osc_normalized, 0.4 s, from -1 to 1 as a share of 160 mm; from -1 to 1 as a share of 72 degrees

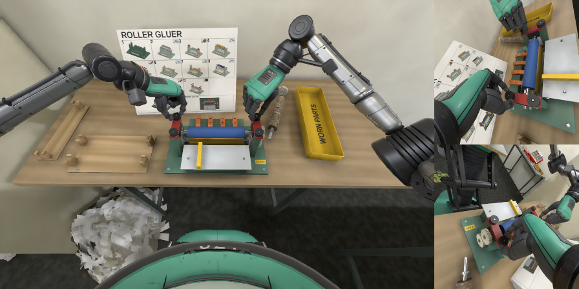R 478 -122 927, 0 1 -100, -60 80 0, 11, tips 15 29 124, 15 65 125, 6 43 73, -10 40 65, -21 39 59. L 478 130 928, 0 0 -100, -60 80 0, 9, tips 15 -31 124, 15 -66 126, 6 -44 74, -10 -40 66, -21 -39 59. Base. Head 0 50. Camera 122 0 1299, 55 0 -83, 0 -100 0

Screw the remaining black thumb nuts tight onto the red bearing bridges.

[-0.001, 0.002, 0.002, 0.000, 0.001, -0.198, 1.00, 0.010, 0.084, -0.041, 0.020, -0.085, -0.049, 0.000, 0.001, -0.023, 0.000, 0.000, -0.016, 0.006, 0.006, -0.017, -0.001, -0.002, 0.002, 0.003, 0.001, -0.200, 1.00, 0.016, -0.119, -0.054, 0.026, 0.115, -0.063, 0.001, 0.000, -0.027, 0.000, 0.000, -0.023, 0.005, 0.000, -0.015, 0.000, 0.000, 0.000, 0.000, 0.000]
